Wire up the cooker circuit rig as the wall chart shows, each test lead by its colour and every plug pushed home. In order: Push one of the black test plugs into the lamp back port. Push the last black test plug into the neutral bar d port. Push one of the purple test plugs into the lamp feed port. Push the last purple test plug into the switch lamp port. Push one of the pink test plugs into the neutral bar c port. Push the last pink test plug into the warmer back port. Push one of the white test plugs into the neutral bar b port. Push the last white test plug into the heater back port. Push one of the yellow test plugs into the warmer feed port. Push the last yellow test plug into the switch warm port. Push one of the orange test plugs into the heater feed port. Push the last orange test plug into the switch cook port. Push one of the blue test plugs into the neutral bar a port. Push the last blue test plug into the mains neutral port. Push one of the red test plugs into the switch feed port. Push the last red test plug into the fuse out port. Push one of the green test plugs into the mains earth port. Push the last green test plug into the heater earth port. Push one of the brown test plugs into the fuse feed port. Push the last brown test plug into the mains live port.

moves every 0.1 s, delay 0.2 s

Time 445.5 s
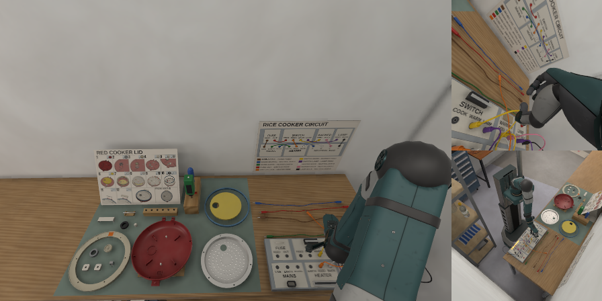C541 R603698353532594514525477594012t517528606i517566608m506543574e579566312

R504501507505512514500
R504501507505512513500
R504501507505513513500
R503502507505513513500
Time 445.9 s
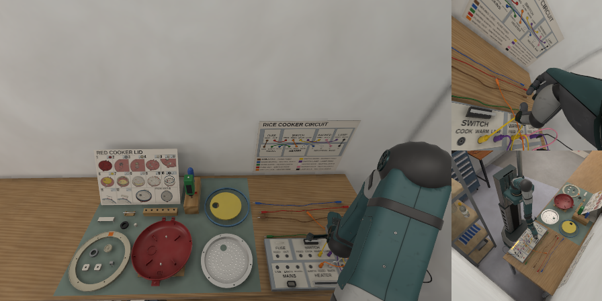C541 R604699356515597517546478586012t517528606i517566608m506543574e580566311

R503503507505513513500
R504506507505513513500
R505512508505513513500
R505519508505513513500
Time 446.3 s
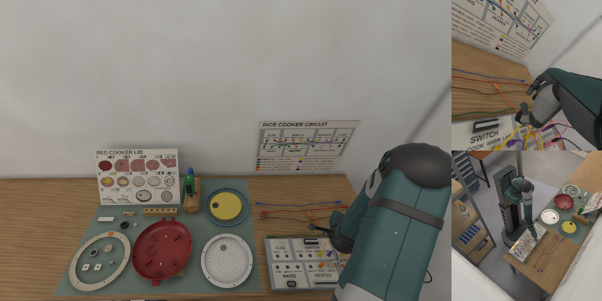C541 R605700359500597523565483574012t517528606i517566608m506543574e581567312

R506530509505513513500
R507538511505513513500
R507540511504513512500
R506537509504511510500
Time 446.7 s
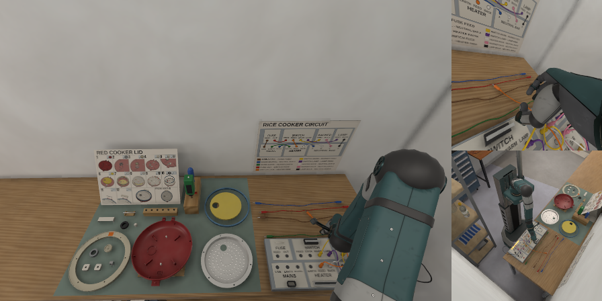C541 R606712364487594531581492559012t517528606i517566608m506543574e586578318

R504528506503508507500
R503518504502506505500
R502508502
hold
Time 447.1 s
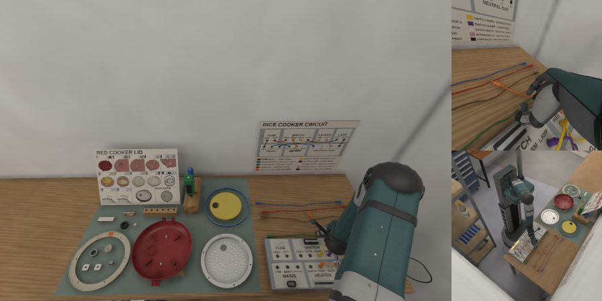C541 R608724367480591537588500548012t517528606i517566608m506543574e589590322

hold
R500500499
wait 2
R500504512501499500500
R500510525503498500500
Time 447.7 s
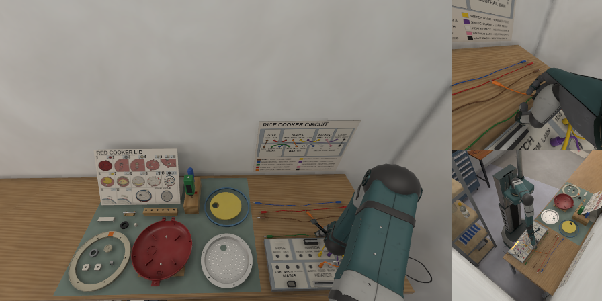C541 R608725367480591537588500547012t517528606i517566608m506543574e589591322

R499514535504497499500
R499516540504497499500
R499516543505497500500
R498517542505498500500
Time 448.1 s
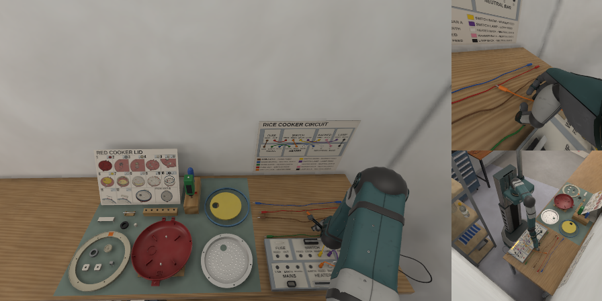C541 R608730380479589540587497550012t517528606i517566608m506543574e587599327

R499519536504498500500
R499520528503499500500
R500517515502499500500
R500513505
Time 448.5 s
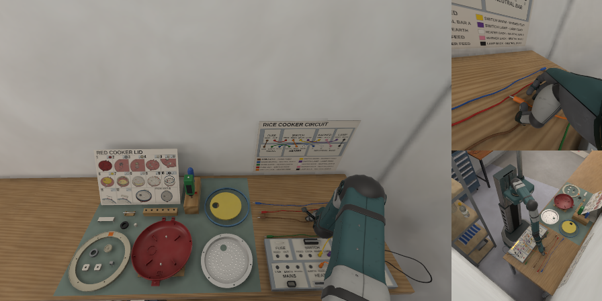C541 R607738396478587544585495552012t517528606i517566608m506543574e584611331

R501507500
hold
hold
Rt500504500i500495500
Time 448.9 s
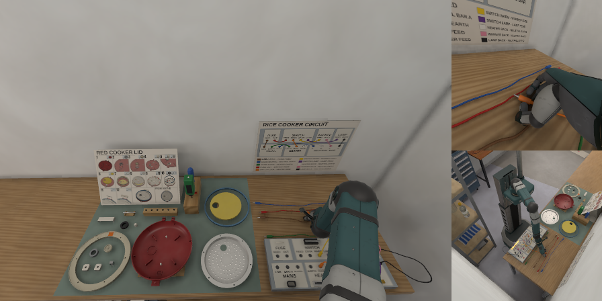C541 R607741397478587545585494552012t517528606i517566608m506543574e584615331

hold
Rt500504500i500495500
Ri500495500
Rt500502500i500495500
Rt500502500i500495500
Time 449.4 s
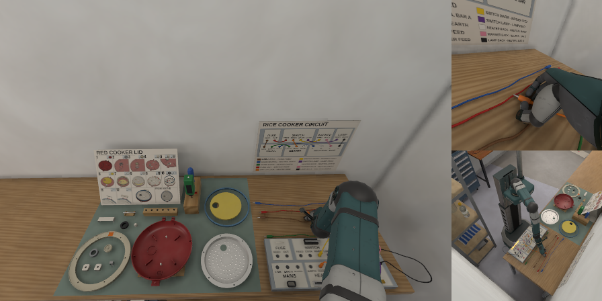C541 R607741397478587545585494552006t517532606i518561608m506543574e584615331

Rt500503500i500495500
Rt500503500i501495500
Rt500500499i500499498
Ri501498498m500500498
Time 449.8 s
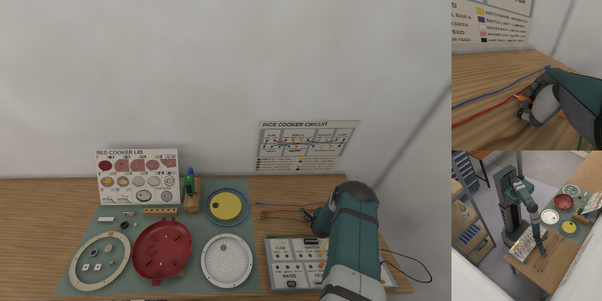C541 R607741397478587545585494552001t517534607i518556609m506543574e584615331

Ri500499498m500500497
Rt501503499i501497499m500500497
Rm500500497
Rm500500497
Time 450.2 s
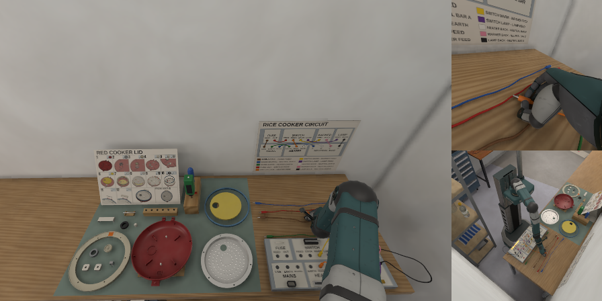C541 R607741397478587545585494552001t517533606i519556608m507543572e584615331

hold
Ri500497499
hold
R500500500502502502500
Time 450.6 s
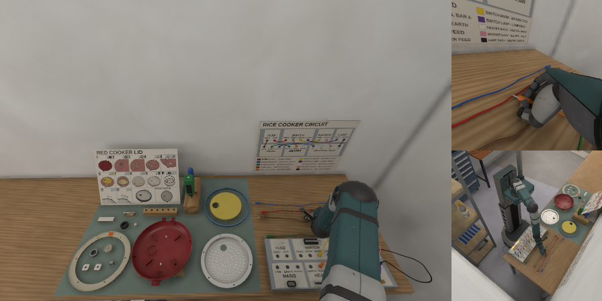C541 R607741397478587545585494552000t518534606i519556608m507543569e584615331

R500500500504504504500
R500501500506507506500
R500501500507509508500
R500501500509509508500
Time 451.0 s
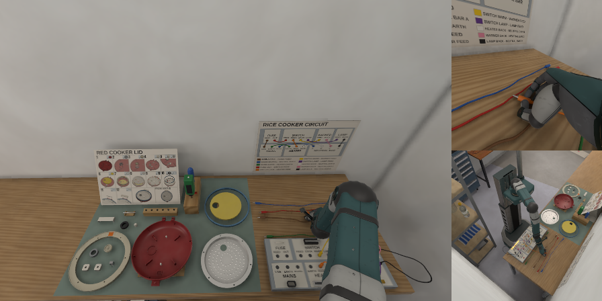C541 R607741397477584549587495549000t518534606i519555608m507543568e584616331

R499501499509508507500
R499501499508506505500
R500501500506504503500
R500501500
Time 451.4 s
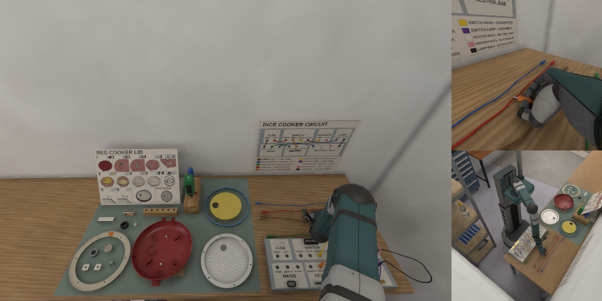C541 R607741397475575562593500537000t518534606i519556608m507543568e584619331

hold
hold
Rt501507497i501493496
Rt502514492i503487491
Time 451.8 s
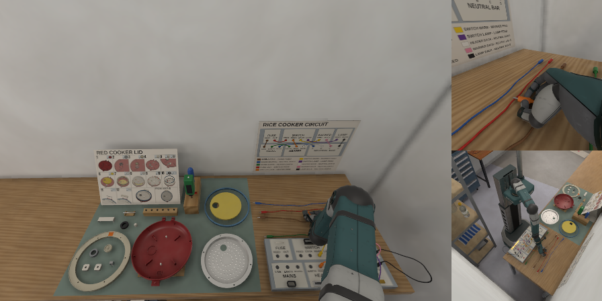C541 R607741398475572565594500535000t518534606i519556608m507543568e584620331

Rt502521487i504481486m500501498
Rt503521487m500500497
Ri505480485m500500497
Rm500500497
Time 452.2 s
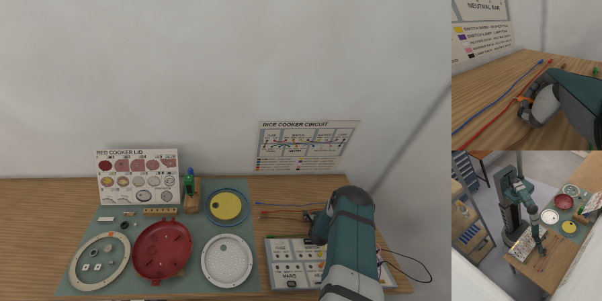C541 R607741398475572565594500535000t518535606i519556608m507544567e584620331

hold
hold
Rm500501499
hold
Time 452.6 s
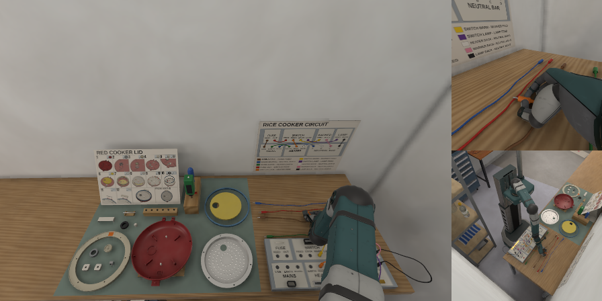C541 R607741398475572565594500535001t518535606i519556609m507545563e584620331

hold
R500499500
R500491498499499498500
R499480496499497496500t502520488i504481486m500500499
R497472492497494492500t502516491i504484489
R496469488495491488500t501511494i503488493m500501498
R495467486494489485500t501512493i503487492
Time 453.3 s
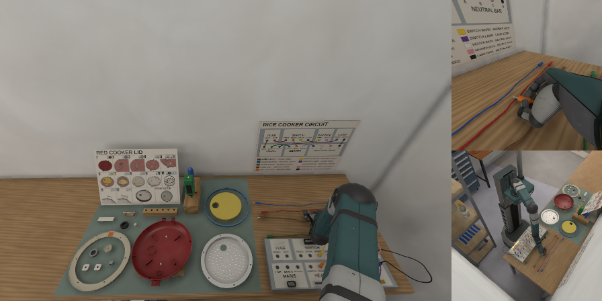C541 R607736396477574563593497538001t518535607i519556609m507545563e584613331

R494467485494489485500t501514492i503485490m500501500
R494467485493489485500t502516491i504484489m500500501
R494467485493489485500t502518489i504482487
R493468485493489485500t502520487i504480485m500499501
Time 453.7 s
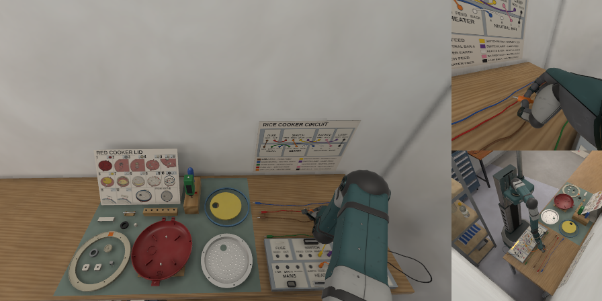C541 R605723390484583554584482552001t518535607i519555609m507546562e583597328

R493468485494489485500t503521487
R493468485494489485500i505480484
R493468485493489485500
R493470485493489485500
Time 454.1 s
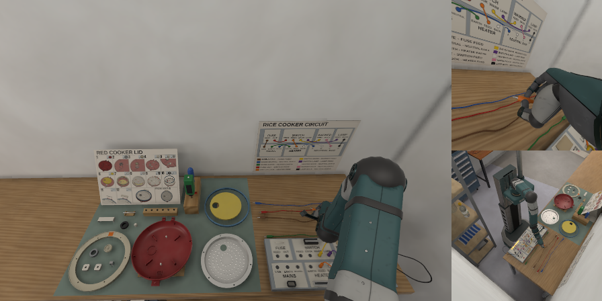C541 R603709383496590544569471566001t518535607i519556609m507545563e581583323

R494473485494489485500
R494479485494489485500
R494485485493489485500
R493492485493489485500t502517489i504482487m500500499
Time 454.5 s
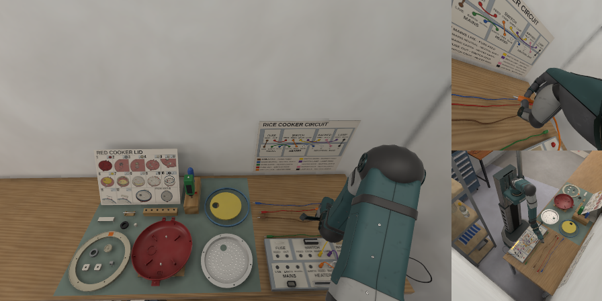C541 R601697376511593536550464579000t518535607i518556609m507545563e577571317

R493498485494489485500t501513492i503486490m500501498
R494503485494489485500t500510495i502489493m500501499
R494506484494490485500
R494508484494490485500t501510495m500500501
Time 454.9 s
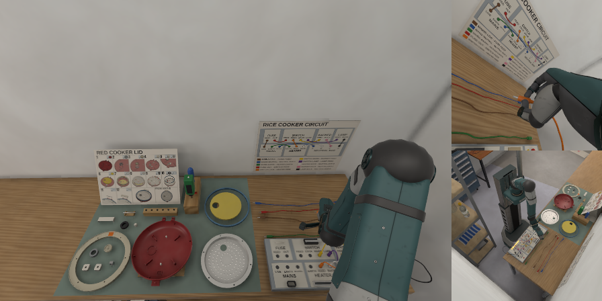C541 R599694369526592530528463589001t518535607i519555609m507546561e576569316

R494508484494489485500
R494508484493489484500
R494507484493490484500
R495507484494490485500
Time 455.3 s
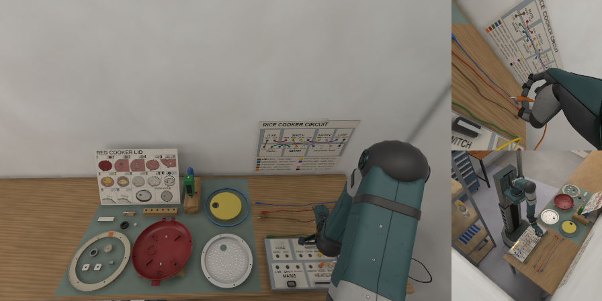C541 R597697362542587527506468594001t517534607i525554609m507546562e576571318

R495508483494490485500t504511494m500499500
R495508483494490484500
R495508483494490484500
R494508483494490484500
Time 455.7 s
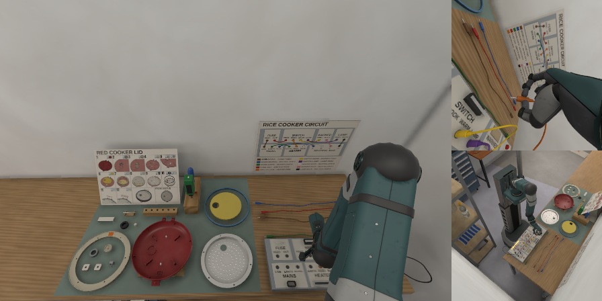C541 R596700355557578526486478596001t517534607i525554609m507545562e576576321

R494510483494490484500i496489492
R495515484494490484500
R496522485495491485500
R497530490496494490500i501490494
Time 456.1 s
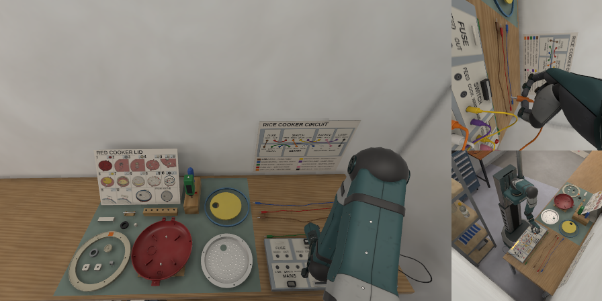C541 R594703348570565529468492594001t517534607i521555609m507545562e577584325

R499534495
R500529499
R500521499500500500500
R500510500
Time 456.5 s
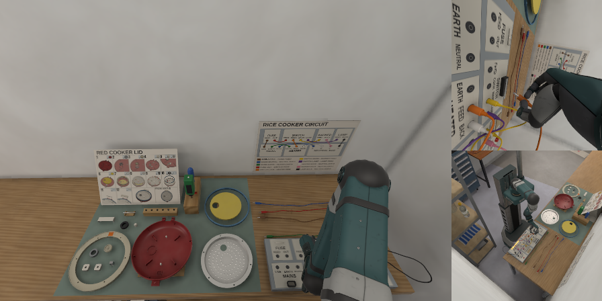C541 R593715345575558532461500592002t519533608i519555608m507545562e580599330

R499503500
hold
R500500500
hold
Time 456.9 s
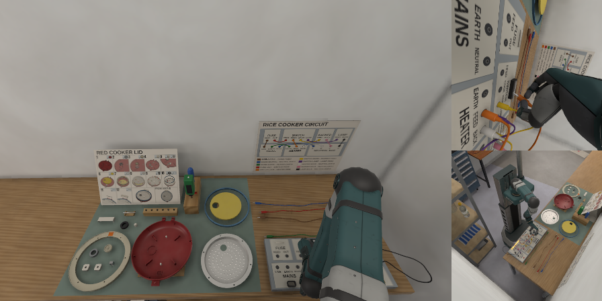C541 R593719345575558532461500592002t519533608i519555608m507545562e580602331

hold
Rt502513492i502491495
hold
hold
hold
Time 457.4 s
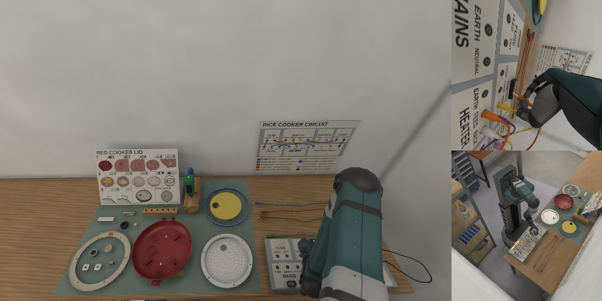C541 R593719345575558532461500592001t519534607i522555609m507545562e580602331

Rt501511494i498489493
hold
hold
R500489500i495488490
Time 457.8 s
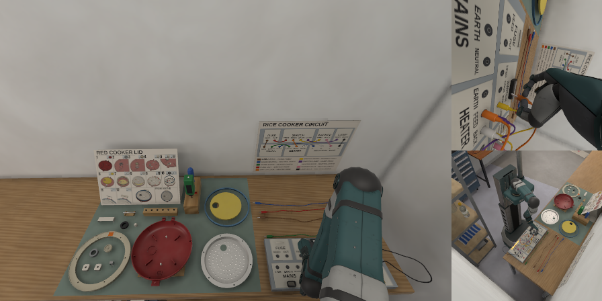C541 R593719345575558532461500592000t519534607i527554610m507545562e580602331

R500476500
R500467502501502503500
R502465506501504507500t504512494i501490494
R503476510501507512500
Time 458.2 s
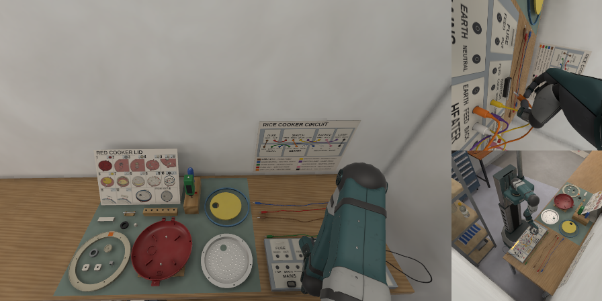C541 R593711345574559531462499592002t519533607i519555609m507545562e579593329

R504489512502509515500
R504498514503510516500
R504501515502510516500t501511493i499489492
R504502514502510515500
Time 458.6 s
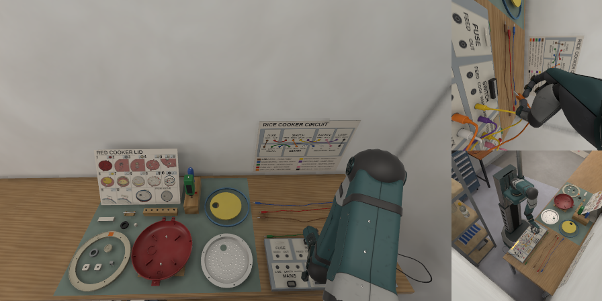C541 R594705350564572525474490596001t521534607i523555610m507545562e577580324

R504503513502510515500t501512493
R504503514502511515500t501512493i502491494
R504503514502511516500t498509496i502493497
R504502514502511515500t498511494i502491495
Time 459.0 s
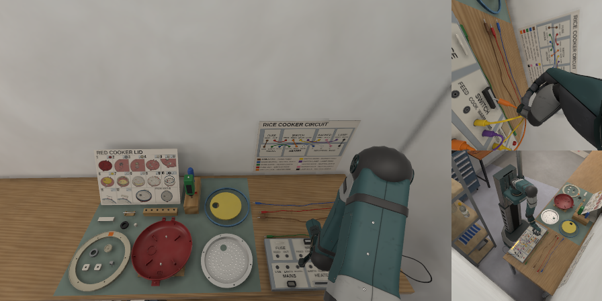C541 R595707355550584519491483598000t521539604i520549605m507545562e577577322

R504502514502511515500t499513493i503489494
R504503513502512515500t500516490i503486491
R504503513502512515500t500518489i503484489
R504503513502512514500t501519487i504484488
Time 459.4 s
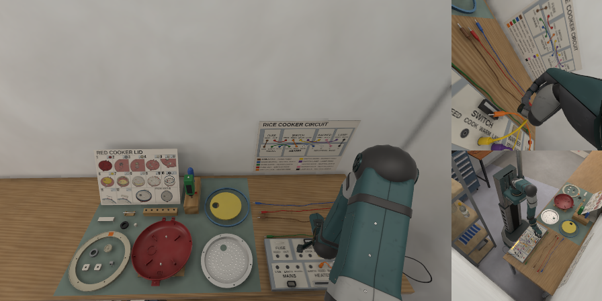C541 R596709361533593515512480597000t521540605i520549606m507545562e577576321

R504503513502512514500t501520487
R504504513502512514500
R505503514501512514500
R505503513501513513500i504483487
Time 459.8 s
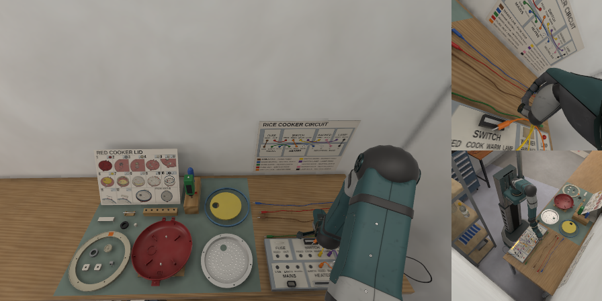C541 R597710366516598513533482593000t520540606i520550607m507545562e578576321

R504504513502513513500t501520486
R504504513502513513500t501519486
R504505513501513513500i504484487m500500501
R504508513501513513500
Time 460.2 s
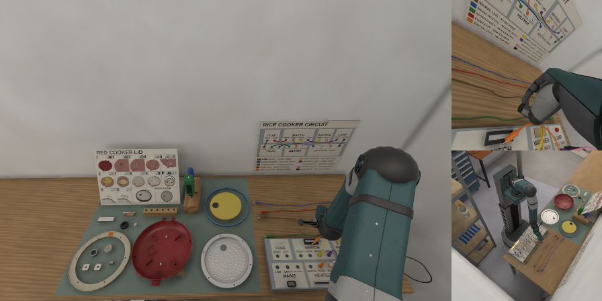C541 R598712372499599514552489584000t520541606i519550607m507545562e578577321

R503513513501513512500
R500523512501510510500
R498532511501506507500i504483487
R496536508
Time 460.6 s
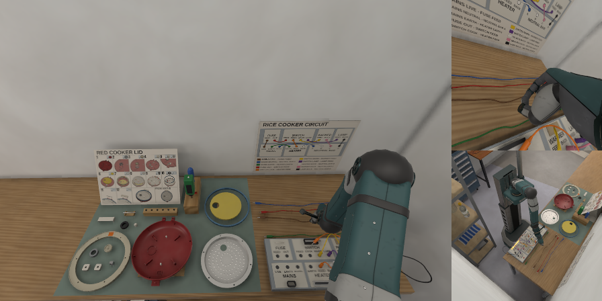C541 R599718378484597516568499574000t520541606i519550607m507545563e580583324

R496535506i504484487
R495533504500499500500
R494530505500498500500
R491524508501497500500
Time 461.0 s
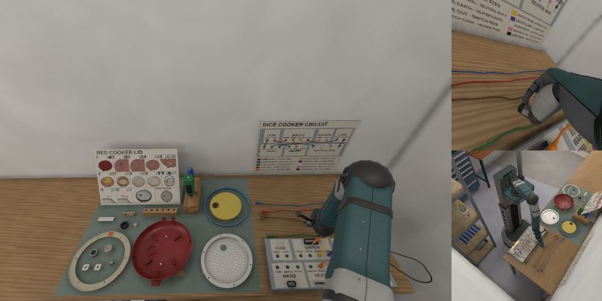C541 R597733380482597517569501573000t520541606i519550607m507545563e580597329

R488517510501497500500i504483487
R488511509500497500500
R491506507500498500500i504484487
R495502504
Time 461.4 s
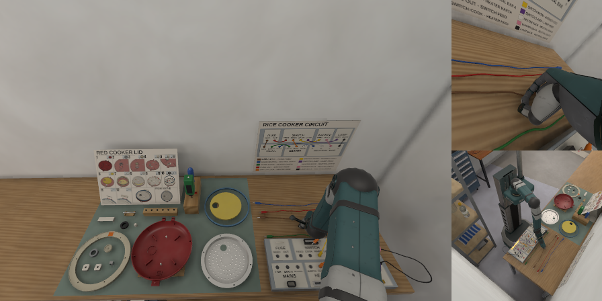C541 R593741384481597516566500575000t520541606i519550607m507545563e578605332

R498500502
hold
Ri504483487
hold
Ri504484487
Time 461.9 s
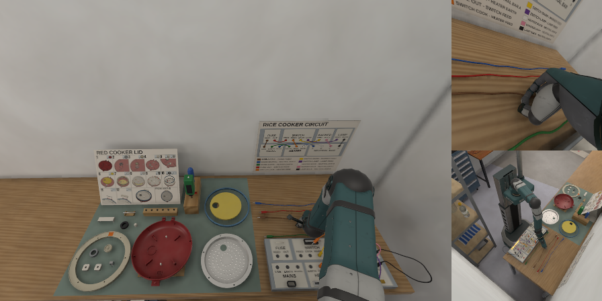C541 R591741385481597516565500576000t520541606i519550607m507545563e577606333

Rt501519487
Rt500513491i503490491m500500502
Rt498501498i500504498m500497504
Rt497489500i498514501m500499509
Rt497488501i498515502m500500506
Rt498488502m500500504
Ri499505500m500500502
Rm499500503
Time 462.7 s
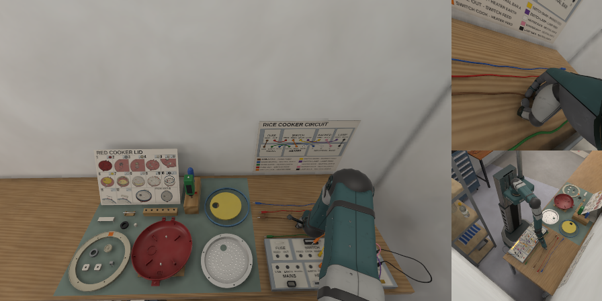C541 R591741385481597516565500576007t518532606i518563608m507543571e577606333

Rt500499500
hold
R500498500
R500490500
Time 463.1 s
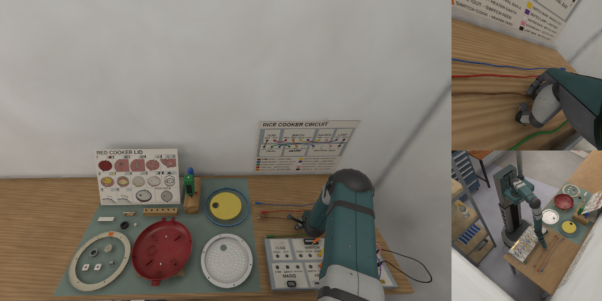C541 R591741385481597516565500576012t517528607i517566608m506543574e577606333

R501481498
R506477490500502500500
R511476484500504500500
R511480484500504500500
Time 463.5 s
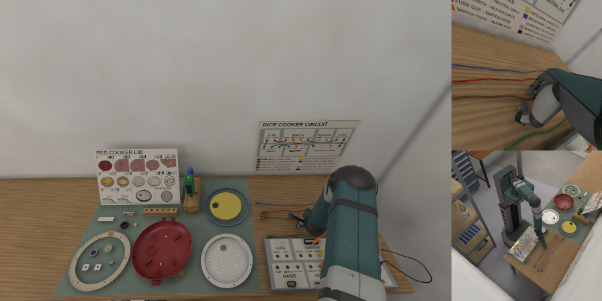C541 R592735383481597517566500575012t517528607i517566608m506543574e578599331

R508487488500503500500
R503494493
R501498497500501500500
hold
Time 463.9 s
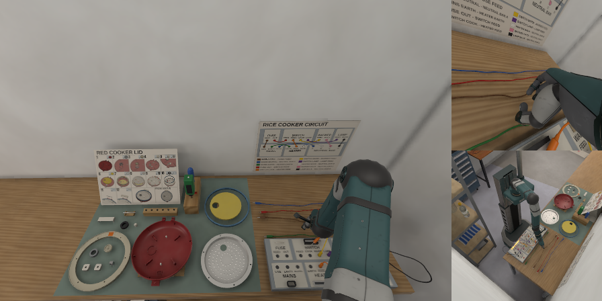C541 R595729378481597518569500572012t517528607i517566608m506543574e580593328

hold
hold
R496492495501501501500
R491483489502502502500
R485472481503504503500
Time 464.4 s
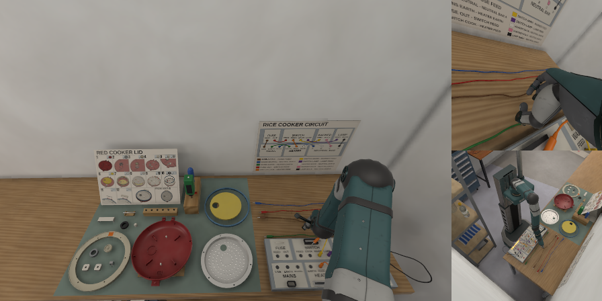C541 R596728378481597518570500572012t517528607i517566608m506543574e580592328

R481466476504505504500
R476465472506506505500
R472470469507506506500
R468479466507506507500
